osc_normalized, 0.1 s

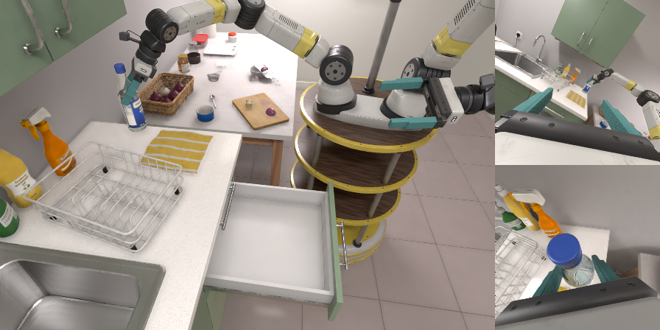R 546 -790 1087, 37 -49 -79, -80 -60 0, 65. L 518 10 1202, 27 -96 -10, -91 -29 30, 110. Camera 1232 -96 1579, -69 -26 -68, -35 94 -1

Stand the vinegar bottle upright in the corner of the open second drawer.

[-0.008, 0.145, 0.009, -0.006, 0.002, 0.090, 0.00, 0.008, 0.010, -0.079, 0.037, 0.002, 0.006, -1.00]
